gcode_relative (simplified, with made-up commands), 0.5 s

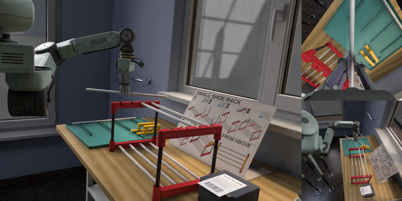R 646 118 1036, 1 0 -100, 73 68 1, 10. Base. Camera 94 -875 1200, 57 81 -18, 82 -56 7

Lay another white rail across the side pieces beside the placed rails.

G91 G1 X-20.8 Y-115.1 Z19.1 A-0.5 B0.0 C-19.0 S0.0
